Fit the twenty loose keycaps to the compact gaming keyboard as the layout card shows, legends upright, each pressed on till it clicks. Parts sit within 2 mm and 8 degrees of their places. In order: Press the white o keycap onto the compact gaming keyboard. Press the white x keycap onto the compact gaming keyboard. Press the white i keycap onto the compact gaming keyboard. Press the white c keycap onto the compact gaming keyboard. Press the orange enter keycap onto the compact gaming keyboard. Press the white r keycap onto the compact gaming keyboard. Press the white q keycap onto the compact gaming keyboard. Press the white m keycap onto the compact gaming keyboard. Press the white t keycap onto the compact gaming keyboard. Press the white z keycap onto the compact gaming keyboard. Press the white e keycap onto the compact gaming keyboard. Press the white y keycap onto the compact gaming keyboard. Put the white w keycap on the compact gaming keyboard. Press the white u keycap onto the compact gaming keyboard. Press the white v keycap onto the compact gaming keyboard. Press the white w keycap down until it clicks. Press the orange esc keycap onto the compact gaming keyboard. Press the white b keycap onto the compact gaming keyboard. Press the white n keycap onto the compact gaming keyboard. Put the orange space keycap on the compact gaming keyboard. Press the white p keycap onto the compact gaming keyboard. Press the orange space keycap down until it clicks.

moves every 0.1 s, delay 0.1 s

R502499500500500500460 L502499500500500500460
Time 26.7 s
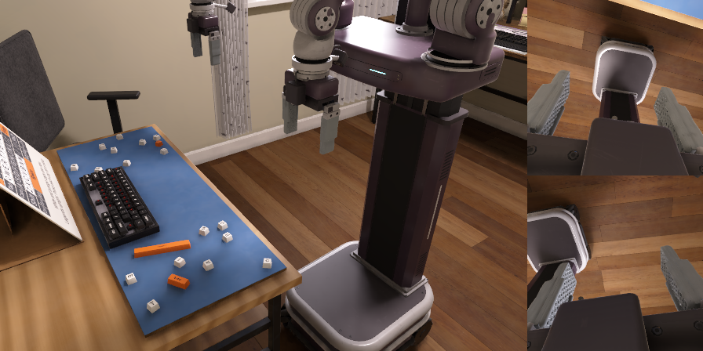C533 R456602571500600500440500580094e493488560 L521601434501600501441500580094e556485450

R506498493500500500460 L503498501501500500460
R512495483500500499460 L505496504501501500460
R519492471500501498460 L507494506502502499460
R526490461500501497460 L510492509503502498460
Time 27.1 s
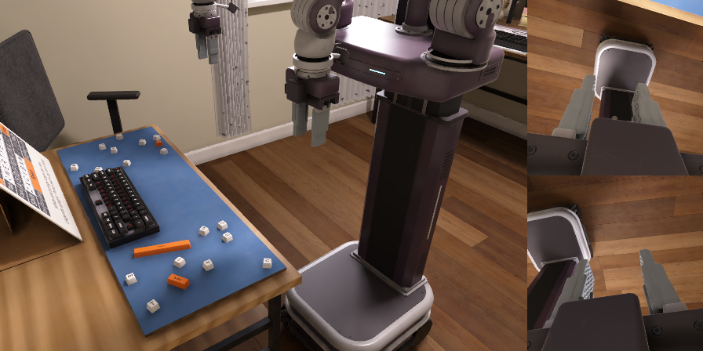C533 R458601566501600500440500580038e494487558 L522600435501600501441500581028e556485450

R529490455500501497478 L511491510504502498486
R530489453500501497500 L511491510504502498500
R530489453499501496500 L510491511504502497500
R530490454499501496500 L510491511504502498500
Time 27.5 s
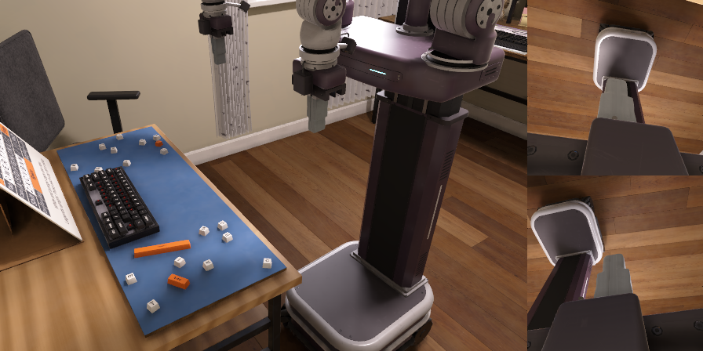C533 R468598550504600501442501581000e501482547 L525597439504600506443498582000e559482451

R530490454499501496500 L510491511504503498500
R530489454499501496500 L511491511504503498500
R530489453498501496500 L510491511504502498500
R530490453498501496500 L511491511504502497500
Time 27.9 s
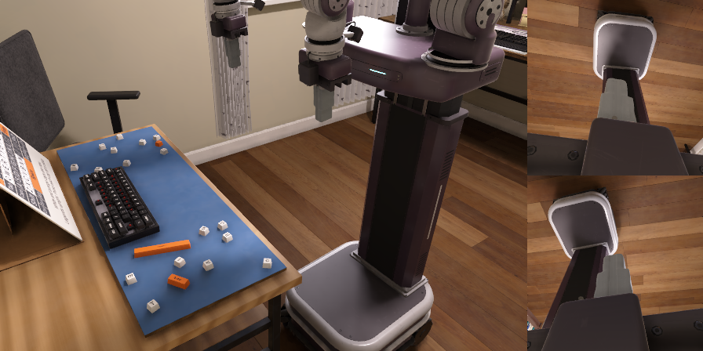C533 R481594528510600501443504582000e509478537 L529593444508599512447495584000e562480453

R530490453499501496500 L511491511504502497500
R530490453499501496500 L510491511504502498500
R530489453498501496500 L510491510504502498500
R529489453498501496500 L511490511504502498500
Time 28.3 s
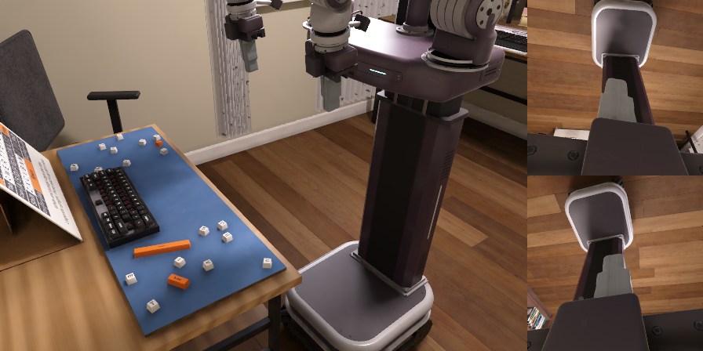C533 R493590508514599501444507583000e516476529 L533589448512598516449492586000e565478455

R529490453499501496500 L511490511504502498500
R530490453499501496500 L510491511504503498500
R526491460498501496500 L508492509503502498500
R519493471 L507494507503501498500
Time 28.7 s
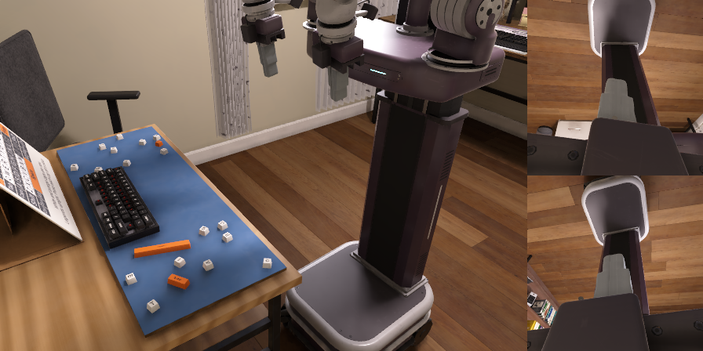C533 R505586488518598501446509584000e521476522 L537585452515597521452489587000e569476457

R511496483 L504496505502501499500
R504498493499500498500
hold
hold
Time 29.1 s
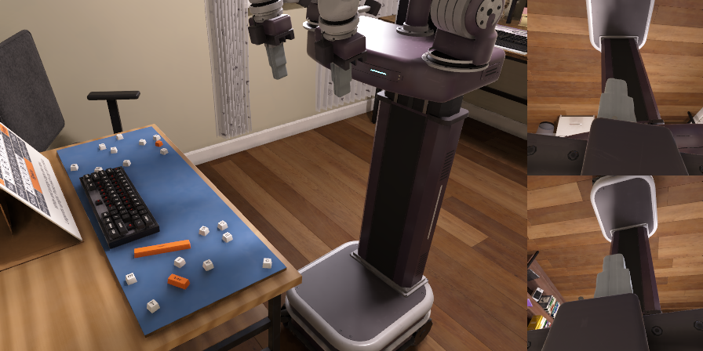C533 R509584482521598500446512584000e523476518 L539584454517596523452487587000e570475457

hold
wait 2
R501499501 L502499501
hold
hold
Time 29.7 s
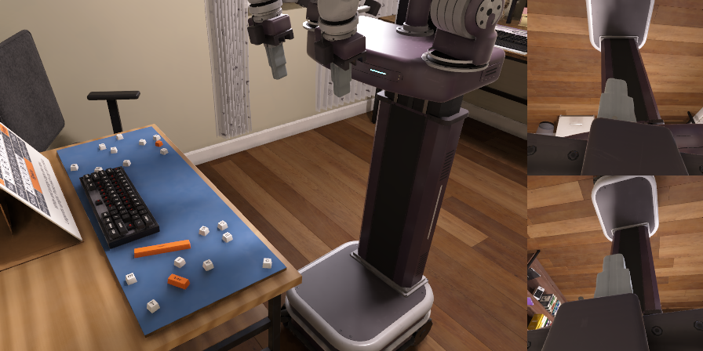C533 R509584482521598499446512584000e522476518 L539584454517596523452487587000e570475457

R501499501
B503498499
B509492498
B518484497
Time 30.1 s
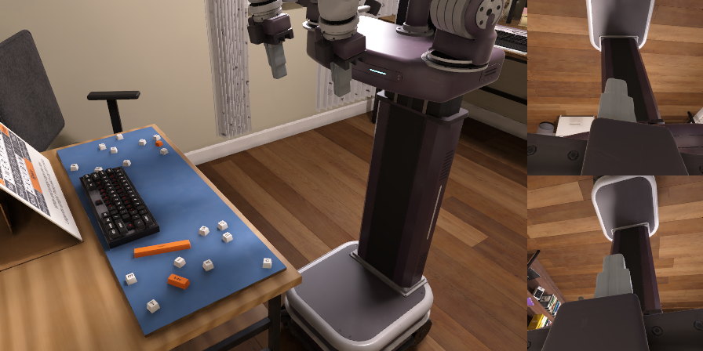C533 R508584482521598499447512584000e522476518 L538584454517596523453487587000e569475457

B528476495
B536469493
B542464492
R498500500 B547459491
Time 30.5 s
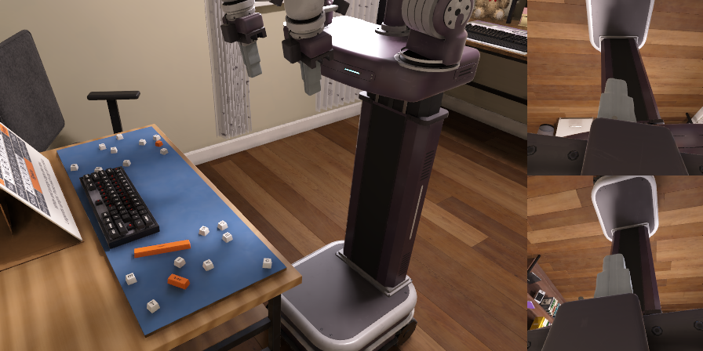C533 R491584485521598499448512585000e508476520 L521584456517596523454487588000e555475459

B549457490
B550456490
B550457491
B547459491
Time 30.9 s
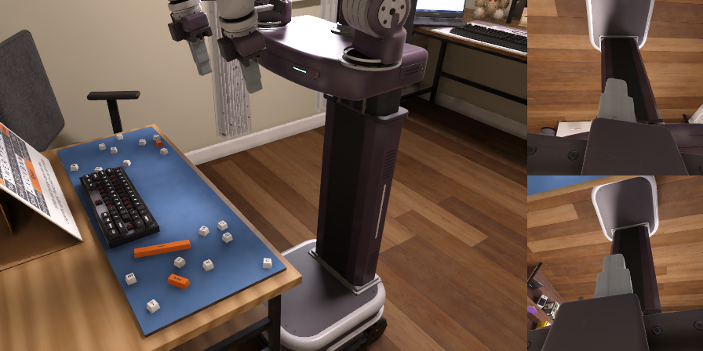C533 R462584490521598498450512586000e481476525 L491584460518596522456487589000e526475462

B542463492
B536469493
B529475494
R504498500500500501500 B520483496
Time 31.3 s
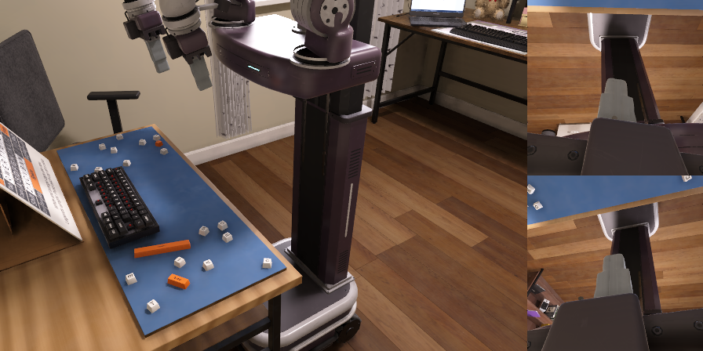C533 R439584495522598498452513587000e458476529 L467584464519596522458488590000e501475465

B511491498
R504499499
hold
hold
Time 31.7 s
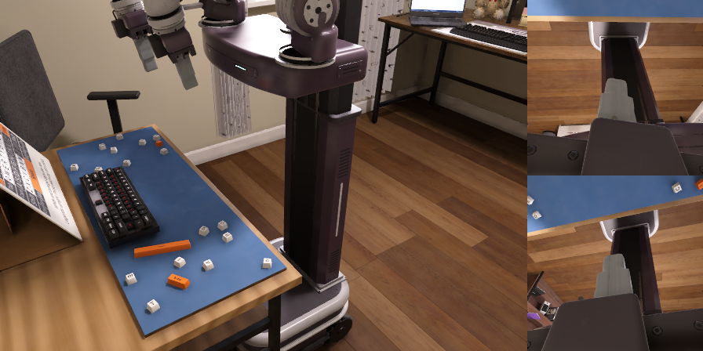C533 R434584496521598498453512587000e451476531 L462584465519596522459488590000e494475466

hold
hold
L499500501
R501503501e500504500 L501503501e500504500
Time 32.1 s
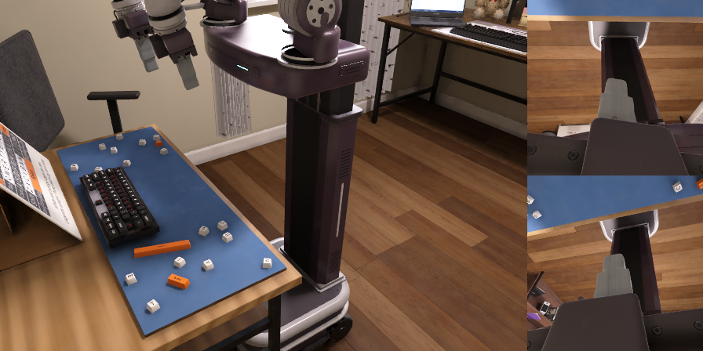C533 R434584495521598498453512587000e451476531 L462584465519596522459487590000e493475466

R502509501e500510500 L502509501e500510500
R502516501e500517500 L502515500e501517500
R501521500e500521499 L501521500e499521500
R500526500e498524497 L500526501e496524499
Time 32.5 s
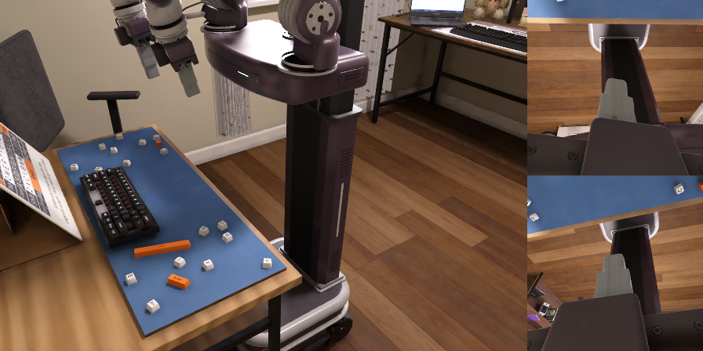C533 R434590495521598498453512587000e450480530 L462589465519596522459487590000e493479466

R500526500e498524498 L500526501e497524499
R501524501e499523499 L501524500e499523500
R501520501e501521501 L501520500e501521500
R501519501e501521501 L501519501e501521500
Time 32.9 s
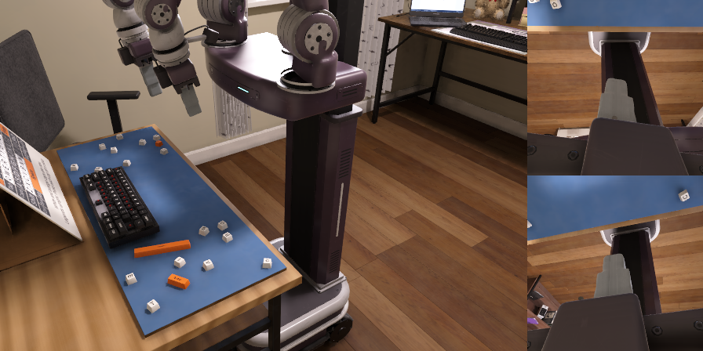C533 R434600495521598498453512587000e450490530 L462600465519596522459487590000e492489466

R501521501e500522500 L501521501e500522500
R501522501e500522500 L501522501e500522500
R501521500e500522500 L501521500e500522500
R501520500e500521500 L501521501e500522500
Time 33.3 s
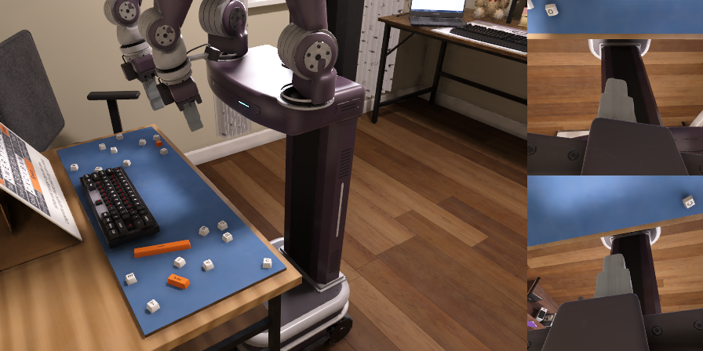C533 R434610495521598498453512587000e450499530 L462610465519596522459487590000e492498466

R501520500e500521500 L501520501e500521500
R501520501e500521500 L501520501e500521500
R500519501e500521501 L501519500e501521500
R500517501e501520502 L500517500e502520501
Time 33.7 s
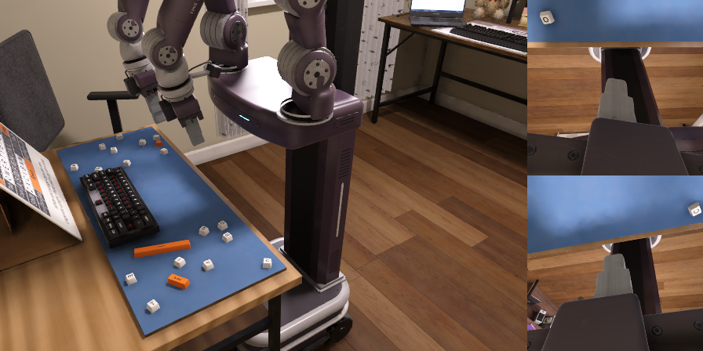C533 R434618495521598498453512587000e450508530 L462618465519596522459487590000e492507466

R501513500e503517504 L500513500e504518502
R501506500e502510503 L501506501
R501501501
hold
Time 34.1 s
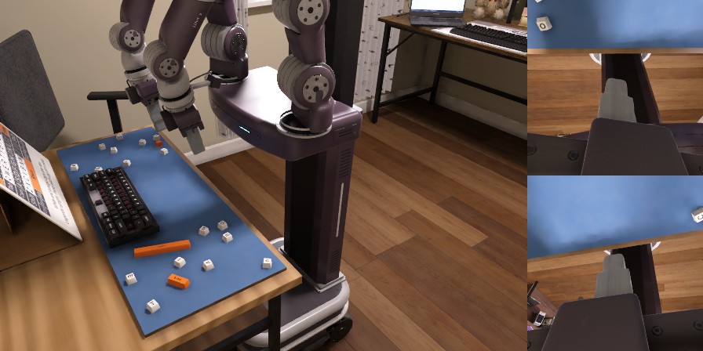C533 R434623495521598498453512587000e451515531 L462623465519596522459487590000e494514466

hold
hold
R489502508500502502525 L505504494498497501525
R476506517500504505500 L510509487496495501500
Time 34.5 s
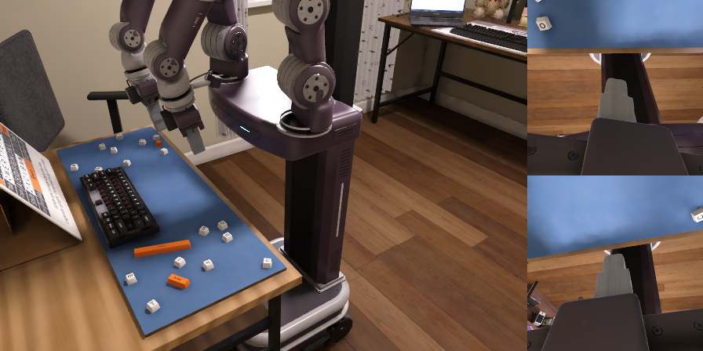C533 R434623496521598498453512587000e451515531 L462623464518596522459488590000e494514466

R463514525501506508500 L514518483495493501500
R456523529501507510500 L515526482494493502500
R454530530501507510500 L514531482494493502500
R454534530501507510500 L513532483494493502500
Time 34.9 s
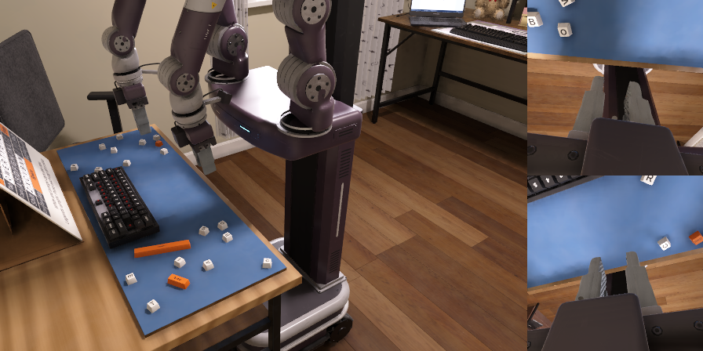C533 R418630506510599497460507591025e444517533 L468632457514598516450493586025e493515463

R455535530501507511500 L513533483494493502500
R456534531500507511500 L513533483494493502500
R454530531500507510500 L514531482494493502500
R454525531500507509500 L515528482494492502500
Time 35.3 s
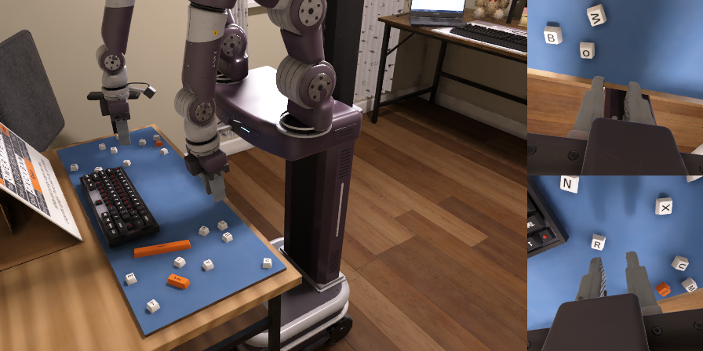C533 R399645519497600497469502595025e430525534 L473646450510599511441497581025e487522456

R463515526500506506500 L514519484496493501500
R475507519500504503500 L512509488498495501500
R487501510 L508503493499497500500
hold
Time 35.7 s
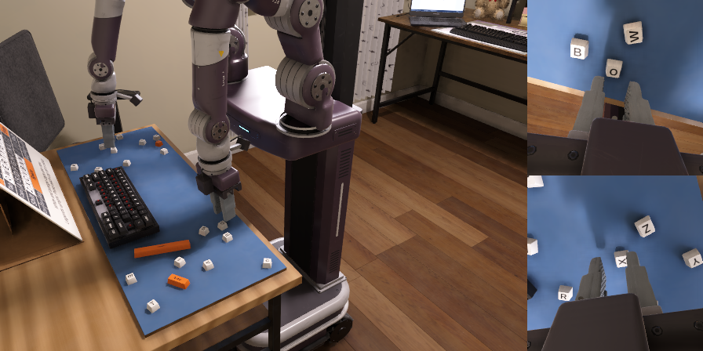C533 R385651528491600497476501597025e420532539 L477653444508599508434499576025e486527449

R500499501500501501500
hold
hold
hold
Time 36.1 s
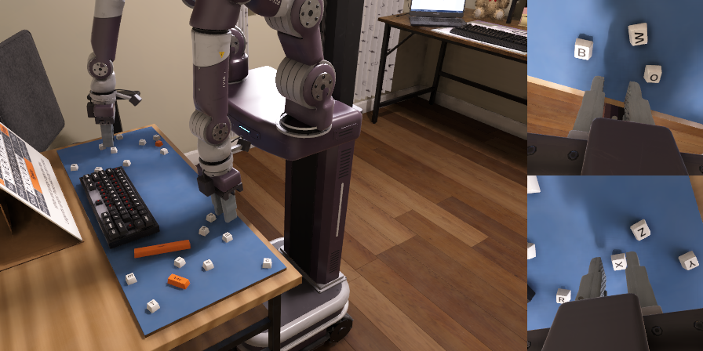C533 R384651529490599497476500597025e420532540 L478653443508599507434500575025e486527448

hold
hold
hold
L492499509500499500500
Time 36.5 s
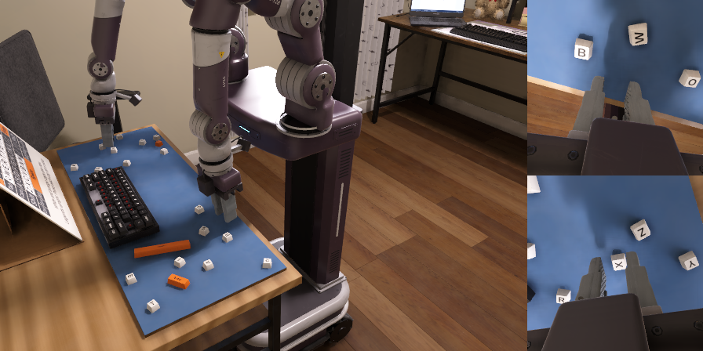C533 R384651529490599497476500597025e420532540 L478653443508599507434500575025e485527448

L482499518500498500500
L472499528500497501500
L467499533500496501500
L472499529
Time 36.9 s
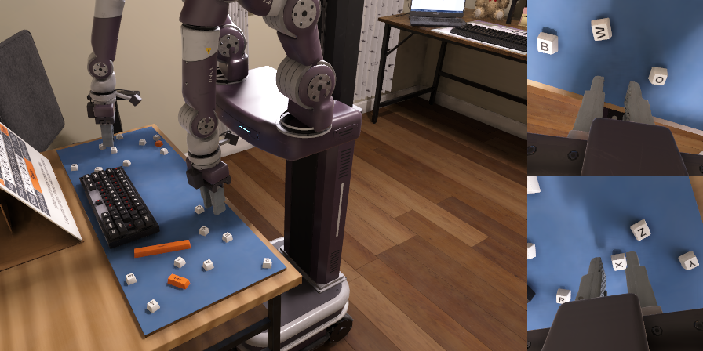C533 R384651529490599497476500597025e420532540 L469653452508599507432501573025e481528454

L481499520501498501500
L490499510
L497499504
hold
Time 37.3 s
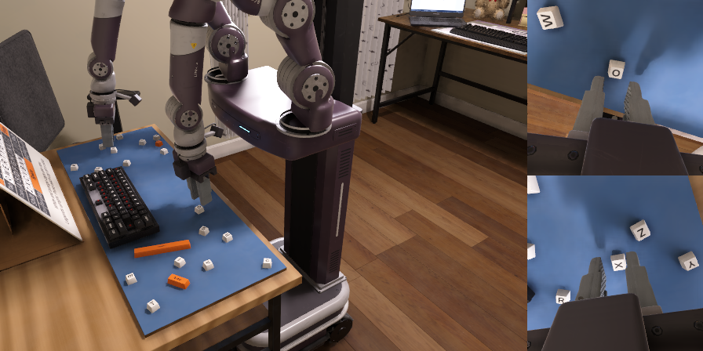C533 R384651529490599497476500597025e420532540 L462653459507599507430500571025e477528461

hold
L502505499
L503510499
L502511499
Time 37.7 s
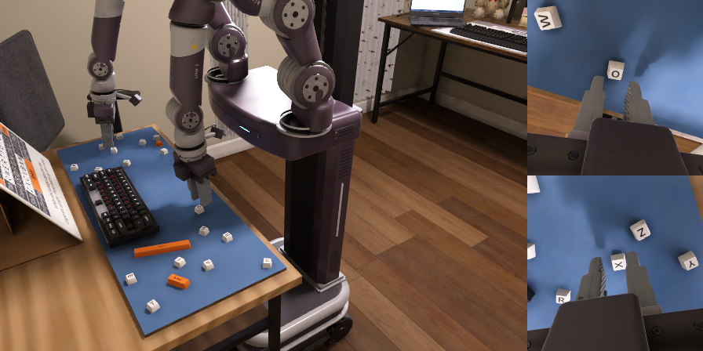C533 R384651529490599497476500597025e420532540 L462654459507599507430500571025e476529460

L501509500500500500500
hold
hold
hold
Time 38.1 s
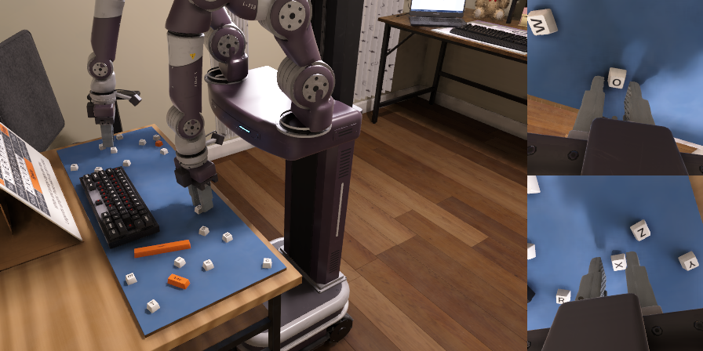C533 R384651529490599497476500597025e420532540 L463658459508599507430500571025e474532459

L500500500500500500487
hold
hold
L501500500
L500493500
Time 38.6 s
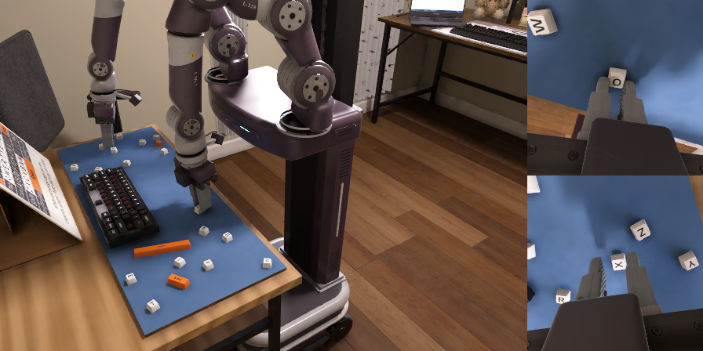C533 R384651529490599497476500597025e420532540 L462658459508599507430500571015e474532459

L499481500
R501499500 L487473499500503500500
L468473498500506500500
L452479497500508500500
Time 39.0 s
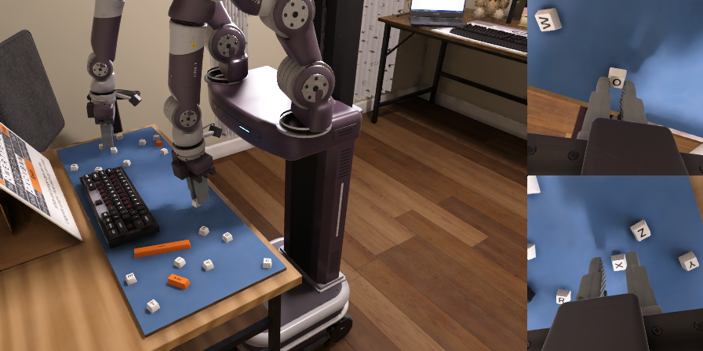C533 R384651529490599497476500597025e420532540 L460651459507599507431500572015e477527461

L445488496500509499500
L443495496500510500500
L443499496500510500500
L451502496500509501500
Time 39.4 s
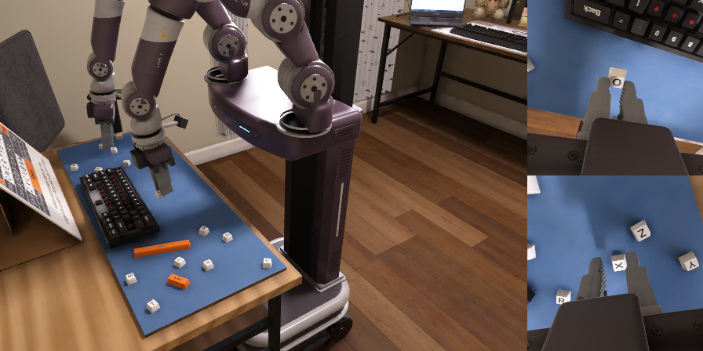C533 R384651529490599497476500597025e420532540 L438646457509599506441501580015e470530463

L467506497500506501500
L482507499500503501500
L493504500
hold
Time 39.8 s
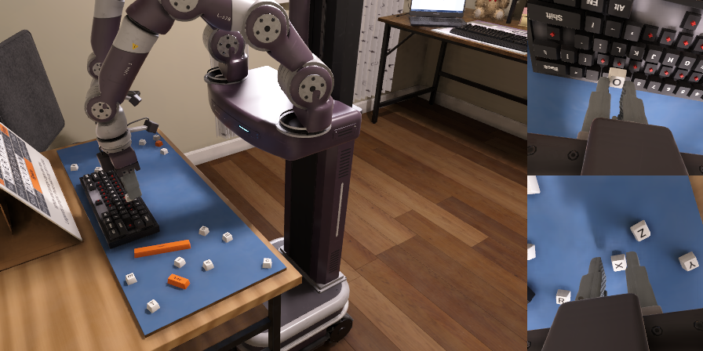C533 R384651529490599497476500597025e420532540 L423648457510599505448501586015e462538463

hold
L502499499500500501500
hold
L501500500
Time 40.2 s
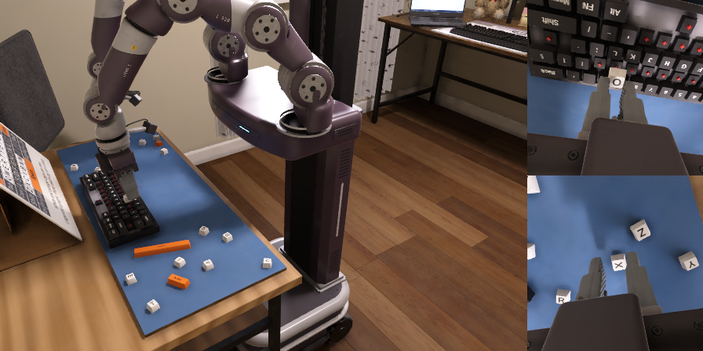C533 R384651529490599497476500597025e420532540 L422648457509599505448500586015e462538463

R500501500 L501502500
R499505501 L500506499
R500507502 L500509498
R501507501 L501509499
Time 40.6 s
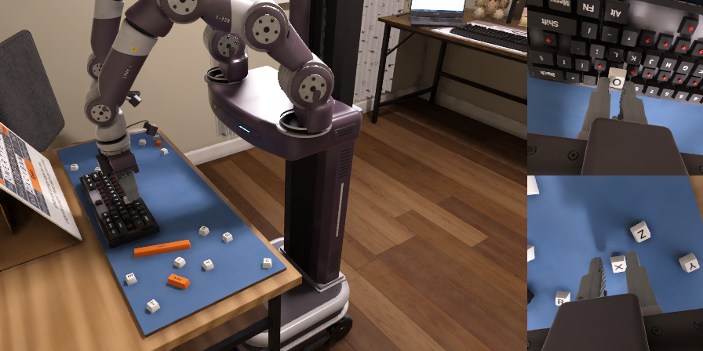C533 R384652529490599497476500597025e419533540 L422649456509599505448500586015e461539463

R501506500 L502508500
R501505500 L501507500
R501503500 L501506500
L501506500500501500500
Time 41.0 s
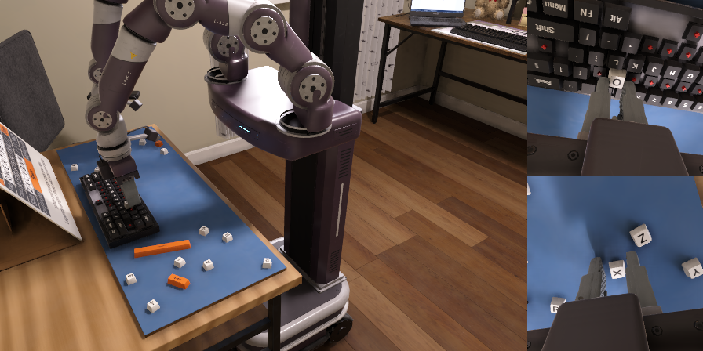C533 R384655529490599497476500597025e417535539 L422652456509599505448500586015e460541462

R500500499 L501504500
L501501500
R500499500501500500487 L501499500500500500510
hold
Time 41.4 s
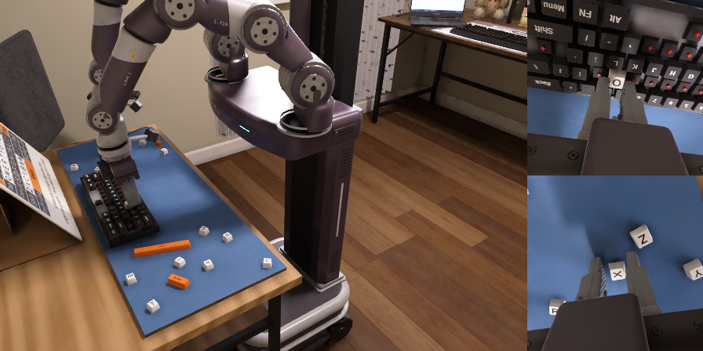C533 R384656529490599497476500597025e417536539 L422653456509599505449500586015e460541462

hold
hold
hold
hold
R502486497500497500500 L503491497501502501500
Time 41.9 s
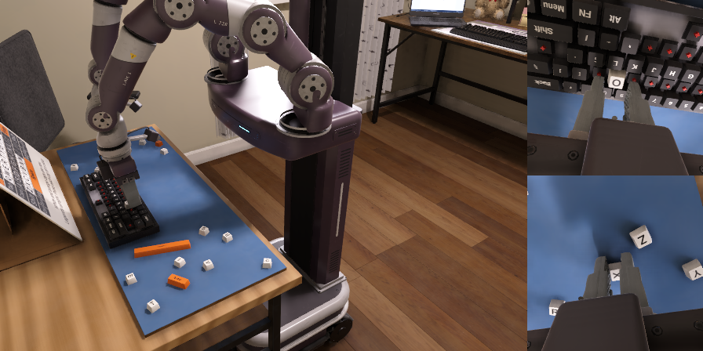C533 R384656529490599498476500597014e417536539 L422653456509599505449500586025e460541462

R503473491500492500500 L507484492501506502500
R507471476501477499500 L517487480501515504500
R511478460502463497500 L525494469501523505500
R512486451501455497500 L527498463501528506500
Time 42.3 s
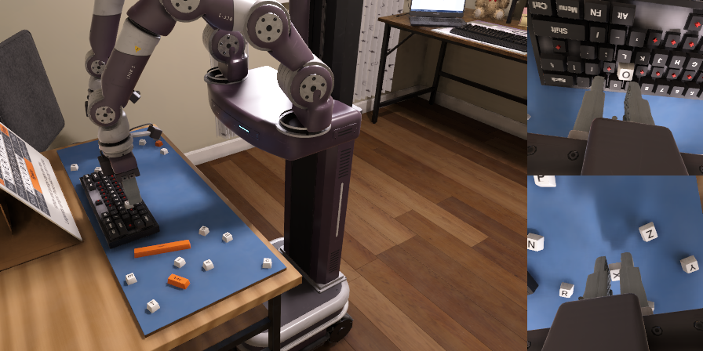C533 R385648525491600497462499592015e422530538 L425648452507600506458498591025e464536460

R513492450500453497500 L528499463500529506500
R514496450499453498500 L528499463499529506500
R514498451499453498500 L529499464499528506500
R514500451498454498500 L529500463498528507500
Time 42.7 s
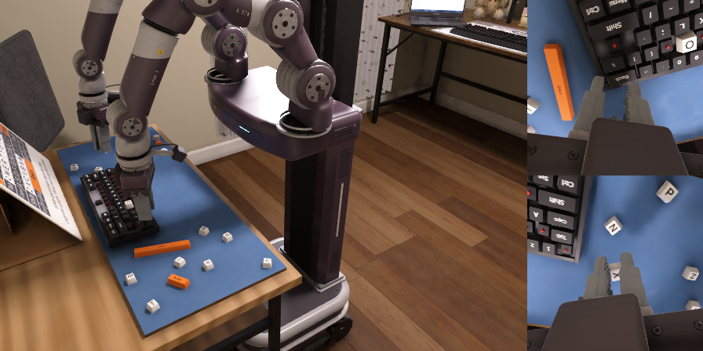C533 R389643504497600495413500549014e426530528 L436648437500600506499494600025e472533451

R513500450497454498500 L529502463498529506500
R513501450496453499500 L529505463497529505500
R512502452496455500500 L527508466497527504500
R510505463497465501500 L521510475497519502500
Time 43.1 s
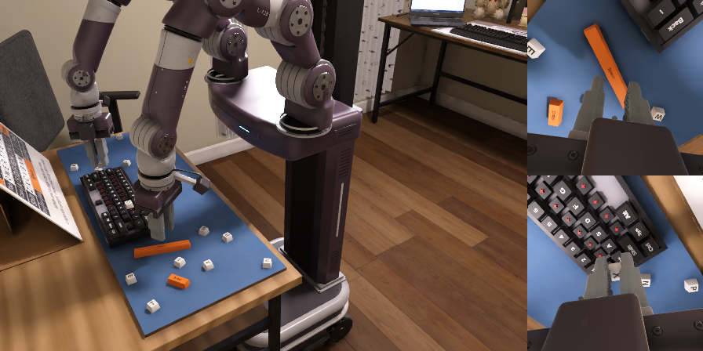C533 R394643483504600493401503484014e427535517 L447649421492599507540497592025e481532441

R507507476497476501500 L512510485498511500500
R503505489498488501500 L506506494499505500500
R501502497 L502502499499502500500
hold
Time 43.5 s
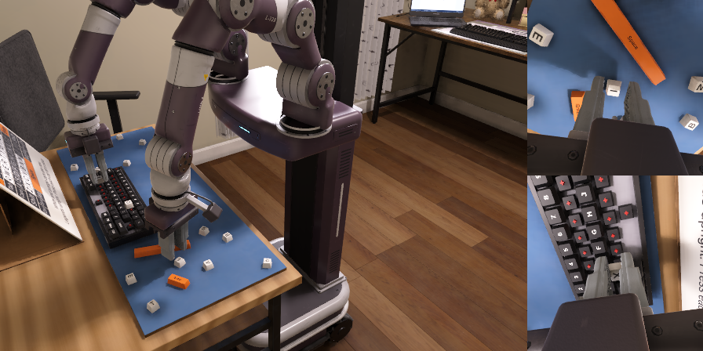C533 R397646472506600492414501449014e428540511 L453653413491599507557499582025e483535435

R501500501499500500500
hold
R500499501
hold
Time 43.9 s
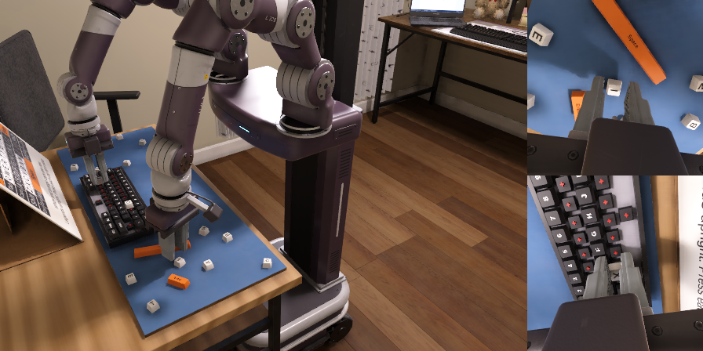C533 R397646471505599491414500448014e428540511 L453653413491599506557500582025e483535435

hold
R500499501
L500498501
R500499501
L500499501
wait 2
R499503502 L500503502500499500500
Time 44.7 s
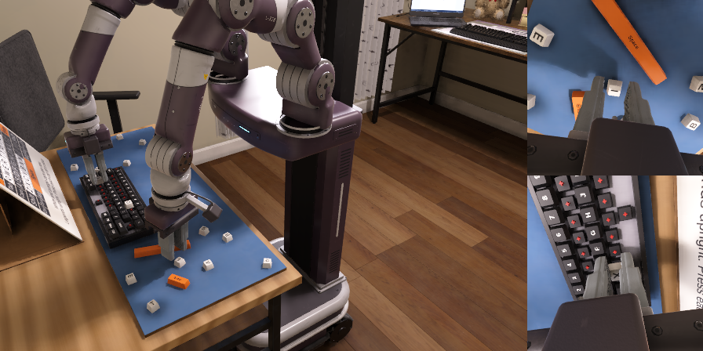C533 R397646471505599491414500449014e428540511 L453653413491599506557500582025e483535435

R499507503 L499507503500498500500
R499509503 L499508502
R500509502 L500507501
R501508501 L501506501
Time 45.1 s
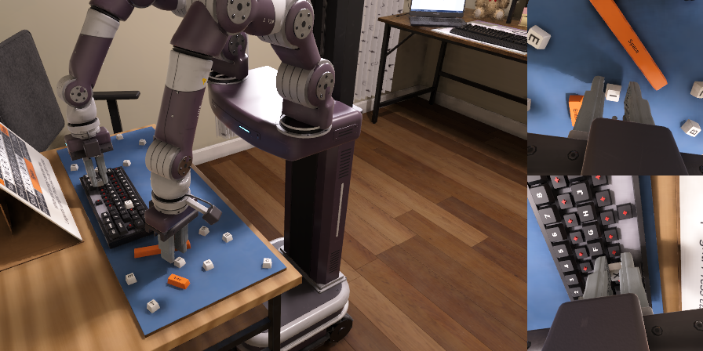C533 R396648472506599491414500449014e427541511 L453655414491599506556500583025e482537435

R501506501 L501504501
R500506501 L500502501
R500505501 L500501501
R500502501
